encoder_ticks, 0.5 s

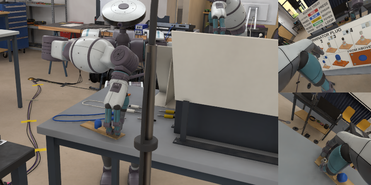R joints 142 14 -95 66 -115 82 -105, 999 17 29, 0 1 -100, 94 -35 0, 20, tips 22 38 153, 34 78 154, 9 79 155. L joints 145 85 -48 120 98 -108 36, 500 448 288, 1 0 -100, -100 0 -1, 119, tips 22 14 152, 30 -130 154, 6 -130 154. Torso joints 194. Base. Camera 2045 73 515, -95 2 -32, 1 100 3
3660,2206,972,2804,742,2975,850,20,22,38,153,34,78,154,9,79,155,3701,3014,1505,3415,3167,822,2455,119,22,14,152,30,-130,154,6,-130,154,194,0,0,2048

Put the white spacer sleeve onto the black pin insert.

3660,2206,972,2804,742,2976,850,7,22,44,153,34,70,155,9,70,154,3701,3015,1505,3415,3167,822,2455,119,22,14,152,30,-130,154,6,-130,154,194,0,0,2048
